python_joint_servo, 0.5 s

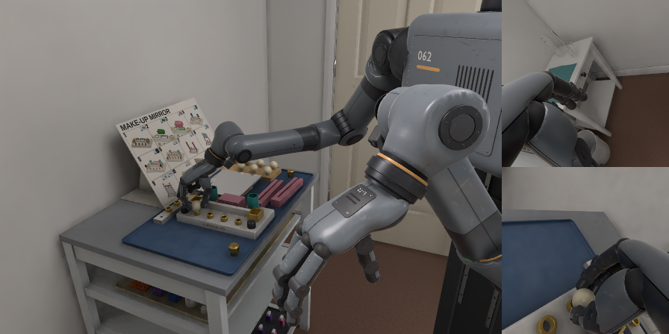R joints -4 39 -5 101 23 -57 26, 536 -431 845, 2 -1 -100, 98 -21 2, 20, tips 17 30 123, 25 65 125, 6 66 124, -14 43 56. L joints 5 0 -12 140 -7 -108 9, 450 205 1043, 0 0 -100, -100 0 0, 96, tips 17 13 122, 29 -106 123, 6 -107 125, -18 -107 121. Torso joints 712. Camera 627 522 1346, -24 -89 -38, -96 28 -4
right.servo_j([-0.069, 0.685, -0.080, 1.770, 0.395, -0.998, 0.460])
right.gripper.move(0.020)
right.move_thumb(0.017, 0.030, 0.123)
right.move_index(0.025, 0.065, 0.125)
right.move_middle(0.006, 0.066, 0.124)
right.move_ring(-0.014, 0.043, 0.056)
left.servo_j([0.092, 0.008, -0.210, 2.440, -0.125, -1.892, 0.166])
left.gripper.move(0.096)
left.move_thumb(0.017, 0.013, 0.122)
left.move_index(0.029, -0.106, 0.123)
left.move_middle(0.006, -0.107, 0.125)
left.move_ring(-0.018, -0.107, 0.121)
torso.move(0.712)

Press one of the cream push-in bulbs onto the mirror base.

right.servo_j([-0.075, 0.694, -0.071, 1.798, 0.406, -1.027, 0.464])
right.gripper.move(0.005)
right.move_thumb(0.022, 0.066, 0.107)
right.move_index(0.023, 0.047, 0.118)
right.move_middle(0.006, 0.049, 0.117)
right.move_ring(-0.013, 0.042, 0.057)
left.servo_j([0.093, 0.008, -0.207, 2.443, -0.124, -1.895, 0.164])
